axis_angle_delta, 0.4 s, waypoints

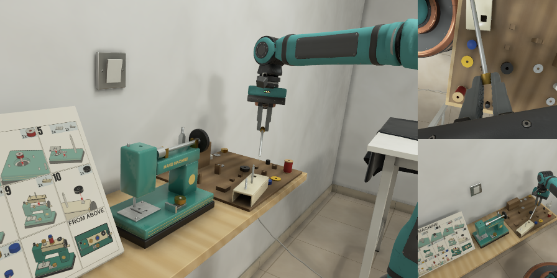R 511 -61 171, -6 10 -99, 85 52 0, 13. Base. Camera -20 846 405, 61 -75 -27, -76 -65 7

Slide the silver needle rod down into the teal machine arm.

position: 0.1 12.4 6.3; rotation: -0.49 -0.47 0.74 31.2; gripper: 0.7
base: 0.0 0.0 0.0
